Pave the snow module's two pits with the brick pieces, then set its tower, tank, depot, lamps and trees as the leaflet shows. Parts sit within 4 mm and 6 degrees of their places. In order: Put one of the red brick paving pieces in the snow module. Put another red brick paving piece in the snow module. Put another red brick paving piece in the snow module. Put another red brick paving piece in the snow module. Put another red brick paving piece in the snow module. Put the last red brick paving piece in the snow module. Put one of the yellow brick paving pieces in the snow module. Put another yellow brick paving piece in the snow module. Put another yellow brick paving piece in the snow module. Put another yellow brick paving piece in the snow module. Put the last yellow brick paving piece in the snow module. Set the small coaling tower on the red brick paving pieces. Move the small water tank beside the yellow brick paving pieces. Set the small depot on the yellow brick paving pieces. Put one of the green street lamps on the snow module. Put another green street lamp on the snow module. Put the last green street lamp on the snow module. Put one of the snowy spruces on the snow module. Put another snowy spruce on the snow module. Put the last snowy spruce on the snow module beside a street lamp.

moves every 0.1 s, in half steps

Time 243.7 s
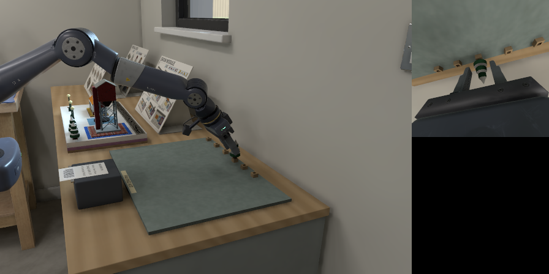C519 R524604507551583523459500591044e415521487

R514522508
R509516504
R505510503
hold
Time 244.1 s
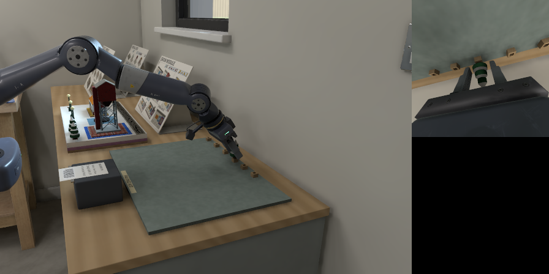C519 R526607508551583523459500591044e417526488

R500500500
hold
hold
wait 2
R498496498
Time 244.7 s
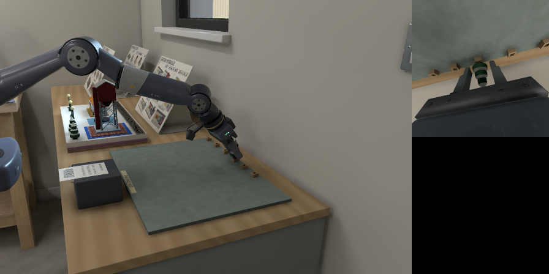C519 R526607508551583523459500591044e417527488

hold
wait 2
R498498498500500500482
hold
R498498500
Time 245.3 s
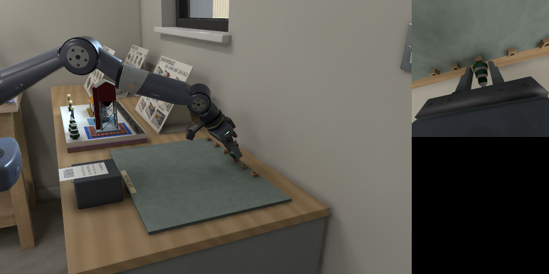C519 R526607507551583523459500591034e417526488

hold
hold
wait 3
R498482498
R494462503
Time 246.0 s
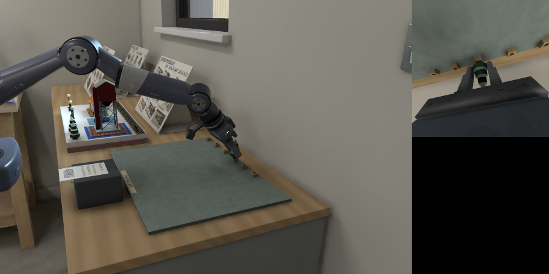C519 R526606508551583523459500591032e417526488

R477444521
R455438543
R437436563
R427440575500500500500
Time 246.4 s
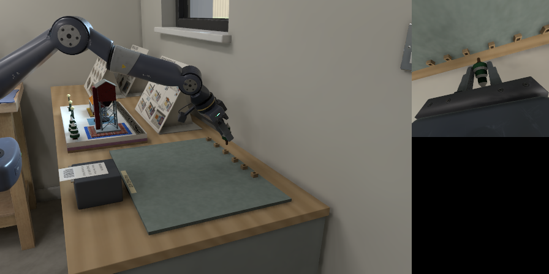C519 R518593516551583523459500591032e410511492

R424444580
R424450582
R422454582
R422456582
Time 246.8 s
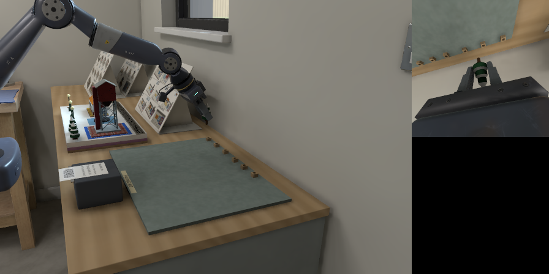C519 R501582534551583523459500591032e397496500

R420456584
R422460584
R420462584500500500500
R420466582
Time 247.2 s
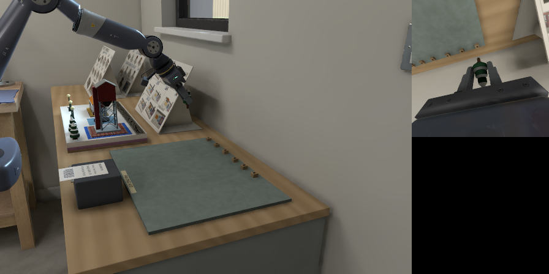C519 R484573553551583523459500591032e384487507

R416468583
R418470583
R416472583
R414476582
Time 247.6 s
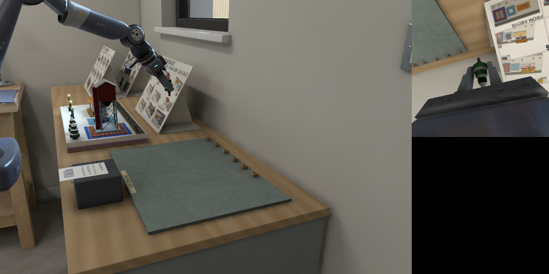C519 R465567572551583523459500591032e373482512

R412478582
R411482580
R411486578
R409486578
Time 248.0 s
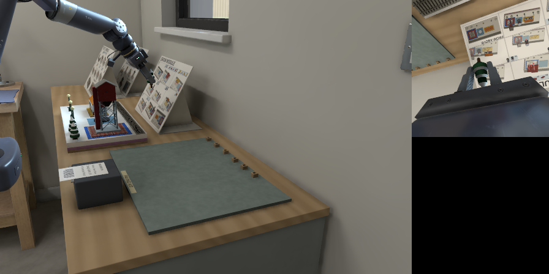C519 R446563591551583522459501591032e364480518

R407490577
R404496573
R404500571
R403502569
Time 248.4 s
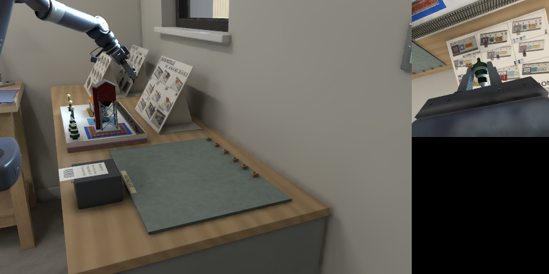C519 R424562608551583522459501591032e356481525

R401508566
R398512564
R397514560
R395520559
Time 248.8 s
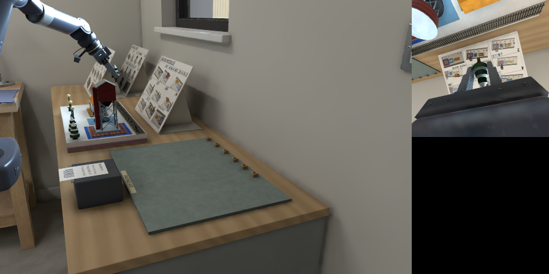C519 R402565623551583522459501591032e348484534

R396524554
R396528550
R395532546
R392538545
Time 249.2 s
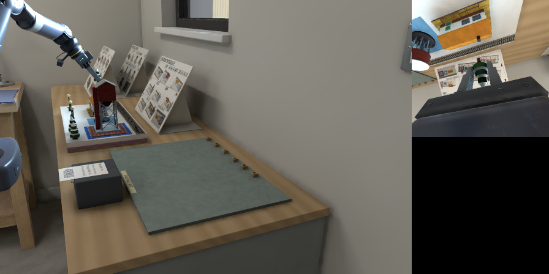C519 R378571634551583522459501591032e339490543

R394544541
R397548536
R398554532
R405558526
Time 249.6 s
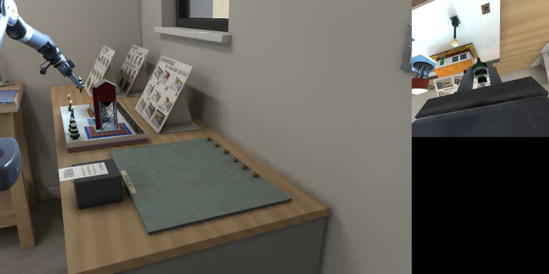C519 R358581642551583522459501591032e329499552

R422558517
R441554511
R465544507
R482534501
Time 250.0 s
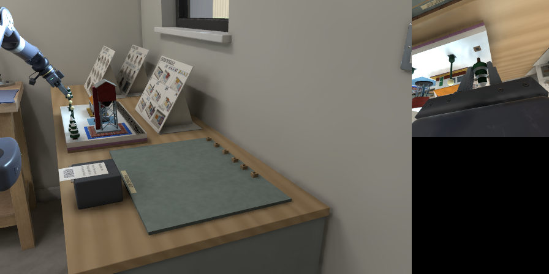C519 R342595646551583522459501591032e322508557

R494518499
hold
R500498498
hold
hold
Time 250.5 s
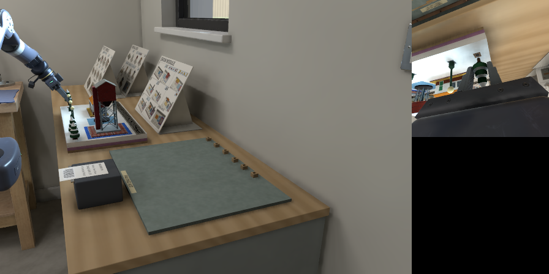C519 R341597646551583522459501591032e321509558

hold
R502498498
R504498497
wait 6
R500502498
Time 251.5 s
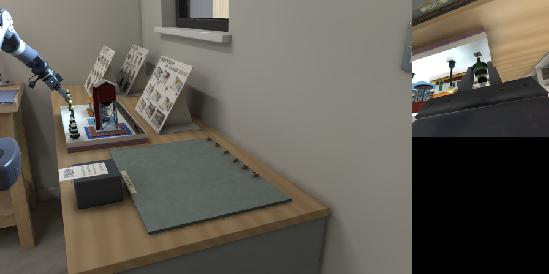C519 R341597646551583522459501591032e321509558

R502506498
R502510498
R502510498
R500506498
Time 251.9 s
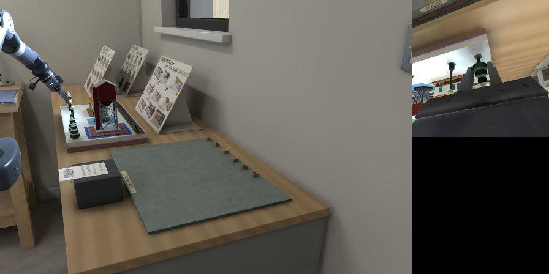C519 R341599646551583522459501591032e321510558

R500506498
R500506498
R502508498
R502510498
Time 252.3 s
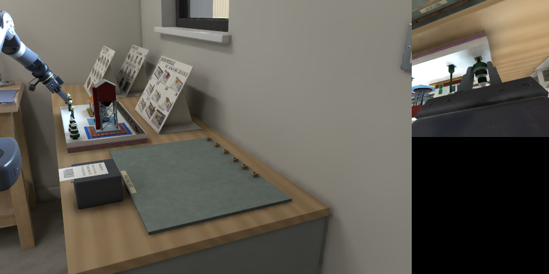C519 R341601646551583522459501591032e321510559

R502510498
R500508498
R500508498
hold
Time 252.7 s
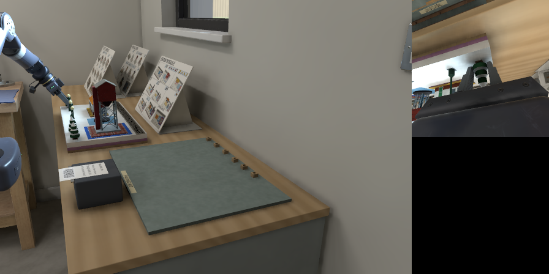C519 R341603646551583522459501591032e321512560

R502502498
hold
hold
R500498498
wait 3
R502498498500500500512
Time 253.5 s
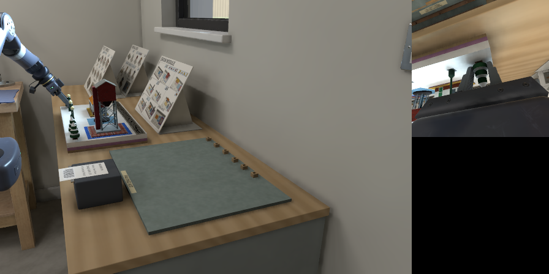C519 R341603646551583522459501591032e321512560

hold
hold
hold
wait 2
R491486496
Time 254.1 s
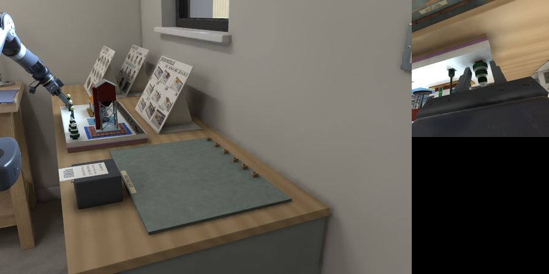C519 R341603646551583522459501591044e321512560

R482470489500500500515
R478446480
R478424468
R483408454
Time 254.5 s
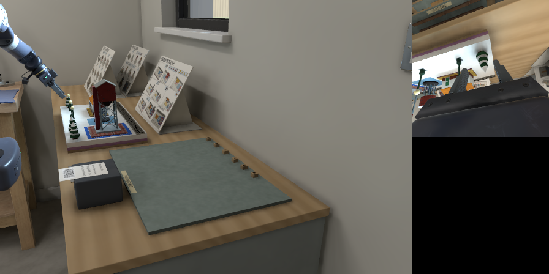C519 R336590641551583522458501591059e319504554

R492404447
R499410449
R500426455
R500448467
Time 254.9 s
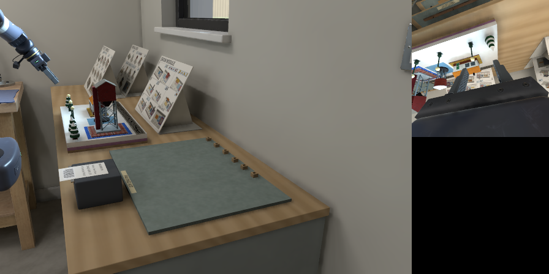C519 R335573632551583522458501591059e320490542

R500466478
R500482488
hold
hold
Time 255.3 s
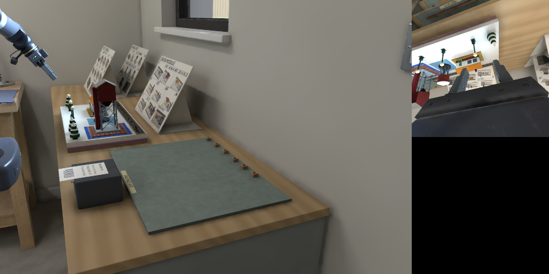C519 R335568629551583522459501591059e320487538

hold
hold
hold
hold
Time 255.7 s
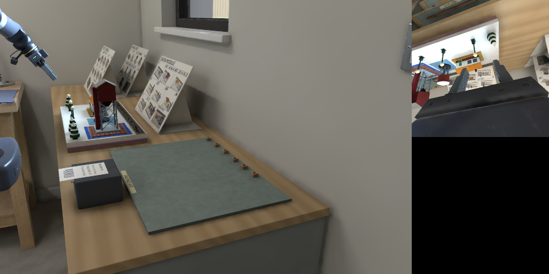C519 R335569629551583522459501591059e320487539

hold
hold
hold
hold
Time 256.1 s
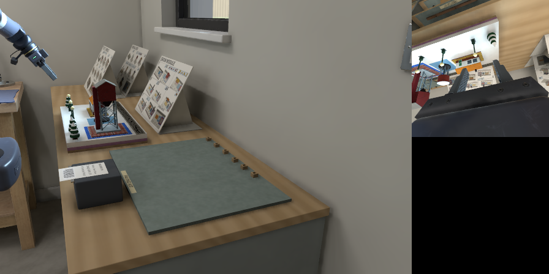C519 R335569629551583522459501591059e320487539

done
